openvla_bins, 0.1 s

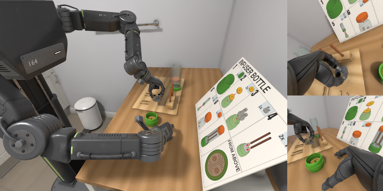R 58 140 571, -23 24 94, 91 -28 29, 81, tips 13 -8 104, 20 86 105, 5 86 105, -8 34 55, -18 33 50. L 68 -2 712, 9 83 55, -95 23 -20, 34, tips 13 -15 104, 20 -63 106, 5 -60 105, -8 -34 51, -18 -33 46. Base. Camera 471, -8 -83 -55

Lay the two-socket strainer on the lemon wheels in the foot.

128 128 128 128 128 128 255 128 128 128 128 128 128 128 128 128 128 128 128 128 128 128 123 135 112 128 129 129 60 128 128 128 128 128 128 128 128 128 128 128 128 128 128 128 128 128 128
